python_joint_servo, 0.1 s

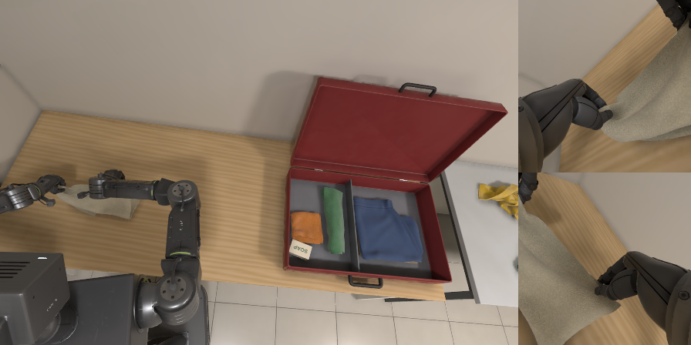R joints 70 7 -94 83 36 -72 80, 539 78 906, -3 0 -100, 99 11 -3, 0, tips 13 32 105, 19 43 106, 3 41 106, -11 38 103, -23 40 92. L joints 88 60 -120 104 37 -32 66, 540 272 902, 5 -1 -100, -98 20 -5, 0, tips 15 -38 101, 13 -51 105, 3 -48 105, -11 -44 102, -23 -45 92. Torso joints 786. Base. Camera 37 -314 1965, 43 -17 -89, -14 -98 12
right.servo_j([1.222, 0.128, -1.637, 1.449, 0.623, -1.264, 1.393])
right.gripper.move(0.000)
right.move_thumb(0.013, 0.032, 0.105)
right.move_index(0.019, 0.043, 0.106)
right.move_middle(0.003, 0.041, 0.106)
right.move_ring(-0.011, 0.038, 0.103)
right.move_little(-0.023, 0.040, 0.092)
left.servo_j([1.543, 1.055, -2.100, 1.814, 0.654, -0.563, 1.153])
left.gripper.move(0.000)
left.move_thumb(0.015, -0.038, 0.101)
left.move_index(0.013, -0.051, 0.105)
left.move_middle(0.003, -0.048, 0.105)
left.move_ring(-0.011, -0.044, 0.102)
left.move_little(-0.023, -0.045, 0.092)
torso.move(0.786)
base.move(0.000, 0.000, 0.000)

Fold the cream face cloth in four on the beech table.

right.servo_j([1.267, 0.215, -1.648, 1.602, 0.588, -1.302, 1.441])
right.move_thumb(0.018, 0.067, 0.086)
right.move_index(0.015, 0.022, 0.095)
right.move_middle(0.004, 0.031, 0.100)
left.servo_j([1.585, 1.067, -2.084, 1.910, 0.611, -0.640, 1.213])
left.move_thumb(0.017, -0.060, 0.089)
left.move_index(0.016, -0.032, 0.098)
left.move_middle(0.004, -0.040, 0.101)
